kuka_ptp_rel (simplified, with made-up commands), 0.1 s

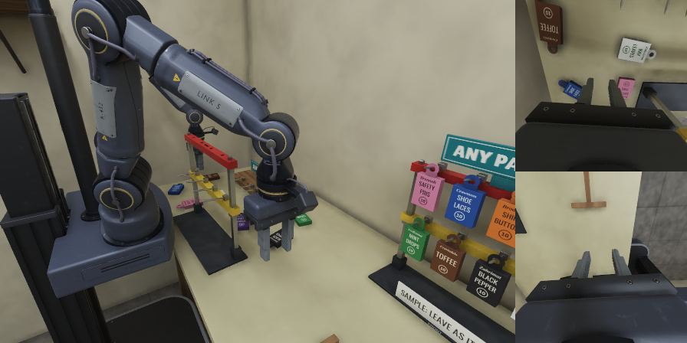R joints 22 6 -27 102 -12 58 -136, 295 -509 224, 0 0 -100, -100 -5 0, 40. L joints -12 22 -17 122 -23 37 14, 373 239 133, 0 0 -100, 0 -100 0, 28. Torso joints 511. Base. Camera 64 -865 559, 44 81 -38, 87 -49 -2

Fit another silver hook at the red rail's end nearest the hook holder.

R: PTP_REL {A1 0.06, A2 -0.05, A3 -0.03, A4 0.03, A5 0.04, A6 -0.02, A7 -0.12}
L: PTP_REL {A1 -0.09, A2 -0.09, A3 -0.03, A4 0.11, A5 -0.06, A6 -0.02, A7 0.10}
SET_base({forward 4.8, left 1.5, turn_left -0.03})
